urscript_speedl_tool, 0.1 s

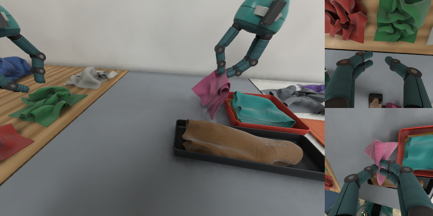R 164 107 298, -27 96 4, 95 27 -18, 0, tips 0 -9 146, 12 9 147, -12 7 146. L -306 115 246, 0 100 -1, 17 1 99, 27, tips 0 23 146, 12 -22 146, -12 -21 146. Base. Head 12 38. Camera 248, 0 62 79, 100 0 0

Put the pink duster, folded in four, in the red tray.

speedl(in_tool([0.001, 0.054, -0.007, 0.07, -0.01, 0.01]), a=5) # right
rq_move(255) # right
set_thumb([0.000, 0.000, 0.000]) # right
set_index([0.000, 0.000, 0.000]) # right
set_middle([0.000, 0.000, 0.000]) # right
speedl(in_tool([0.000, 0.000, 0.000, 0.00, 0.00, 0.00]), a=5) # left
rq_move(199) # left
set_thumb([0.000, 0.000, 0.000]) # left
set_index([0.000, 0.000, 0.000]) # left
set_middle([0.000, 0.000, 0.000]) # left
set_base([0.000, 0.000, 0.00])
set_head([0.00, 0.00])
